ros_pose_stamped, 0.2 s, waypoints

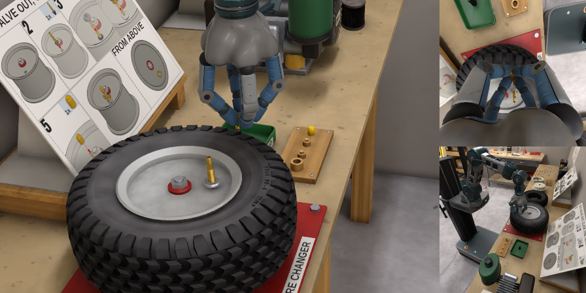R 599 -56 195, 0 0 -100, -59 81 0, 11, tips 0 -15 156, 15 0 156, 0 15 156, -15 0 156. Camera 201 777 734, 39 -74 -54, -90 -43 -7
pose: {position: {x: 0.5994, y: -0.0556, z: 0.1948}, orientation: {x: 0.308, y: -0.951, z: 0.002, w: 0.000}}
gripper: {position: 0.0113}
thumb: {thumb_x: 0.0000, thumb_y: -0.0150, thumb_z: 0.1555}
index: {index_x: 0.0151, index_y: 0.0000, index_z: 0.1563}
middle: {middle_x: 0.0000, middle_y: 0.0153, middle_z: 0.1558}
ring: {ring_x: -0.0149, ring_y: 0.0000, ring_z: 0.1562}

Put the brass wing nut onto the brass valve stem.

pose: {position: {x: 0.6067, y: 0.0351, z: 0.2080}, orientation: {x: 0.544, y: -0.839, z: 0.001, w: 0.000}}
gripper: {position: 0.0000}
thumb: {thumb_x: 0.0000, thumb_y: 0.0097, thumb_z: 0.1389}
index: {index_x: -0.0227, index_y: 0.0000, index_z: 0.1265}
middle: {middle_x: 0.0000, middle_y: -0.0205, middle_z: 0.1279}
ring: {ring_x: 0.0229, ring_y: 0.0000, ring_z: 0.1263}
